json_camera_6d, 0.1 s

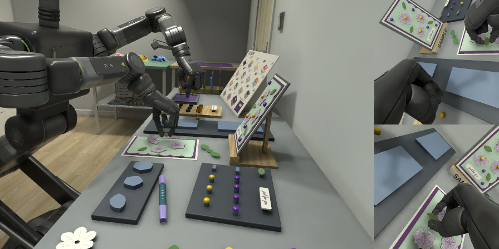R -65 25 830, -3 95 32, 100 0 9, 2, tips 15 35 125, 16 59 126, 7 44 67, -10 41 60, -21 40 54. L 5 -108 976, -3 95 32, -63 -26 73, 0, tips 21 -44 80, 18 -46 124, 7 -44 75, -10 -40 66, -22 -39 60. Base. Camera 325, 3 -95 -32
{"right": {"position": [-0.065, 0.025, 0.830], "rotation": [-0.086, -0.324, 0.942, 0.996, -0.001, 0.091], "gripper": 0.002, "thumb": [0.015, 0.035, 0.125], "index": [0.016, 0.059, 0.126], "middle": [0.007, 0.044, 0.067], "ring": [-0.010, 0.041, 0.060], "little": [-0.021, 0.040, 0.054]}, "left": {"position": [0.005, -0.108, 0.976], "rotation": [-0.780, 0.179, -0.600, -0.625, -0.264, 0.735], "gripper": 0.000, "thumb": [0.021, -0.044, 0.080], "index": [0.018, -0.046, 0.124], "middle": [0.007, -0.044, 0.075], "ring": [-0.010, -0.040, 0.066], "little": [-0.022, -0.039, 0.060]}, "base": [0.000, 0.000, 0.000]}

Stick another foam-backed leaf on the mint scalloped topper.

{"right": {"position": [-0.065, 0.034, 0.833], "rotation": [-0.086, -0.324, 0.942, 0.996, -0.003, 0.090], "gripper": 0.000, "thumb": [0.016, 0.043, 0.123], "index": [0.017, 0.053, 0.124], "middle": [0.007, 0.043, 0.066], "ring": [-0.010, 0.042, 0.059], "little": [-0.021, 0.040, 0.054]}, "left": {"position": [0.004, -0.108, 0.976], "rotation": [-0.780, 0.179, -0.600, -0.625, -0.264, 0.735], "gripper": 0.000, "thumb": [0.021, -0.045, 0.081], "index": [0.017, -0.048, 0.124], "middle": [0.007, -0.044, 0.075], "ring": [-0.010, -0.040, 0.066], "little": [-0.022, -0.038, 0.060]}, "base": [0.000, 0.000, 0.000]}
